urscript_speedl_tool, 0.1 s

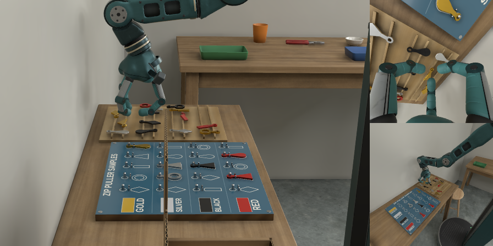R -119 448 1356, -19 98 -1, -98 -19 -3, 28, tips 0 -22 137, 19 11 137, -20 11 137. Base. Camera 1302, 1 33 95, 100 -2 0

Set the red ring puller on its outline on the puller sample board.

speedl(in_tool([-0.211, -0.054, 0.008, 0.09, -0.02, -1.43]), a=5)
rq_move(206)
set_thumb([0.000, 0.000, 0.000])
set_index([0.000, 0.000, 0.000])
set_middle([0.000, 0.000, 0.000])
set_base([0.000, 0.000, 0.00])
